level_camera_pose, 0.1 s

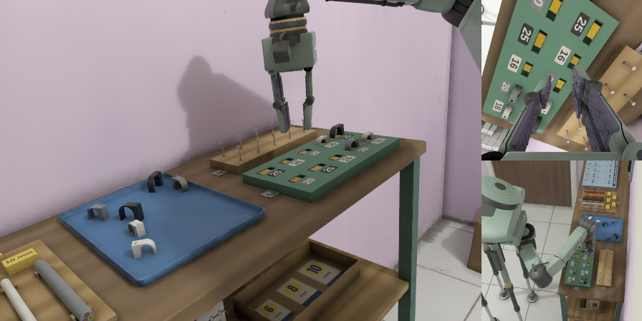R 78 176 681, 0 100 -1, -96 1 29, 29. Base. Camera 268, -4 33 94, 99 13 0
R520544420500600499404501529029 B500500500

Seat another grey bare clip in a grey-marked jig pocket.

R503544416500600500400500498029
